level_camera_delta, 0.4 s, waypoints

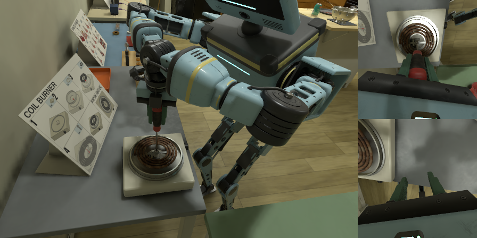R -52 522 740, 0 100 -1, -56 1 83, 50. L -32 446 524, 0 100 0, 100 0 -8, 29. Base. Camera 681, 5 64 77, 100 -8 0

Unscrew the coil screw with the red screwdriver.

R500500500 L500505500500425500472 B500500500
